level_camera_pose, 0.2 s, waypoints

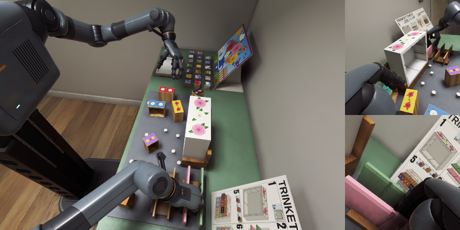R 60 632 144, -1 100 0, 99 1 -15, 22, tips 17 28 124, 25 66 125, 6 66 125, -13 40 67. L -16 479 663, -29 91 -30, -72 0 69, 96, tips 17 11 122, 28 -100 125, 6 -106 125, -13 -40 67. Base. Camera 719, 1 77 64, 100 -2 0
R515658286499600500599501485022t500500500i500500500m500500500r500500500 L496620416471591470428500569096t500500500i500500500m500500500r500500500 B500500500

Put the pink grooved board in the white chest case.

R515658286499600500599501485012t500505500i500495500m500494500 Li501496498
